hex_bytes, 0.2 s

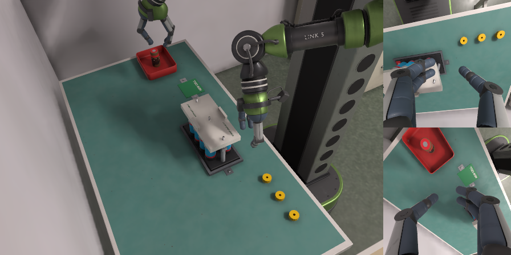R -149 656 932, 0 100 0, 99 0 -12, 34, tips 0 -26 145, 12 25 147, -12 25 147. L 114 695 558, -1 100 1, 19 1 -98, 45, tips 0 32 146, 12 -31 147, -12 -31 147. Base. Camera 1557, -4 76 64, 100 6 0

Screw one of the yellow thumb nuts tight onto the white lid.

800800800800800800BBA8008008008008008008008008008AC9758AB8077FC2FAB298007DC7FA8008337F48008337F4800800800
